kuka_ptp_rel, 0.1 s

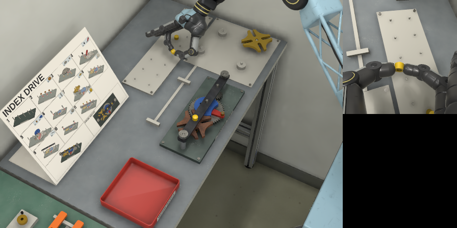R joints 34 55 7 74 40 62 -39, 847 -244 46, 27 59 -76, 95 -27 13, 12, tips 0 -20 157, 30 109 169, 0 15 160, -30 115 165. Torso joints 495. Base. Camera 154 940 1371, 32 -54 -78, -86 -51 0

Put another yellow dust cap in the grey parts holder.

PTP_REL {A1 0.40, A2 3.27, A3 1.04, A4 -5.09, A5 -1.06, A6 5.60, A7 -1.22}
GRIP(0.0)
